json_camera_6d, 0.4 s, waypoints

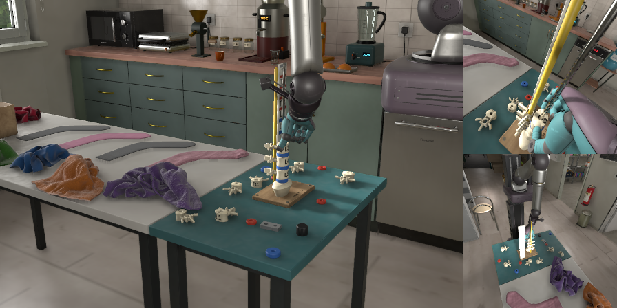R 134 -14 1370, -31 86 40, 34 -30 89, 19, tips 17 23 107, 17 69 108, 6 45 63, -10 43 56, -22 42 51. Base. Camera 561, -1 -95 -32
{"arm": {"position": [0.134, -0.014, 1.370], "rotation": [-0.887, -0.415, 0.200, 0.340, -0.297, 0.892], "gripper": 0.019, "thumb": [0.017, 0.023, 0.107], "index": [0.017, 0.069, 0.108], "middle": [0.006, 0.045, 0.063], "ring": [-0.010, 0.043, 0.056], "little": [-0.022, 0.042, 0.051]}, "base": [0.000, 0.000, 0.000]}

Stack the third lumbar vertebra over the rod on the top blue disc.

{"arm": {"position": [0.134, -0.014, 1.370], "rotation": [-0.887, -0.415, 0.200, 0.340, -0.297, 0.892], "gripper": 0.028, "thumb": [0.015, 0.016, 0.107], "index": [0.016, 0.077, 0.108], "middle": [0.007, 0.045, 0.065], "ring": [-0.010, 0.042, 0.058], "little": [-0.021, 0.041, 0.052]}, "base": [0.000, 0.000, 0.000]}
